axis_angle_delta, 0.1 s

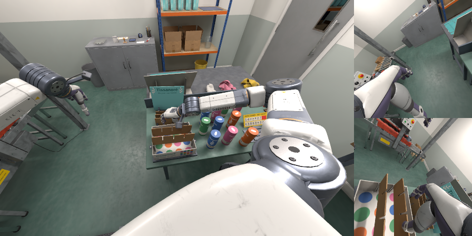R 498 -237 182, 9 -1 -100, 84 53 7, 70, tips 15 4 124, 24 89 125, 7 89 125, -10 41 66, -21 39 59. L 692 108 350, 0 0 -100, -100 0 0, 96, tips 15 12 123, 21 -106 124, 4 -106 125, -13 -107 122, -28 -104 102. Base. Camera 115 -41 737, 55 -35 -76, -53 -85 0

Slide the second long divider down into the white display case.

right position: 0.0 0.0 0.0; rotation: 0.00 0.17 0.99 10.7; thumb: 0.0 0.0 0.0; index: 0.0 0.0 0.0; middle: 0.0 0.0 0.0; ring: 0.0 0.0 0.0; little: 0.0 0.1 -0.1
left position: 0.0 0.0 0.0
base: 0.0 0.0 0.0
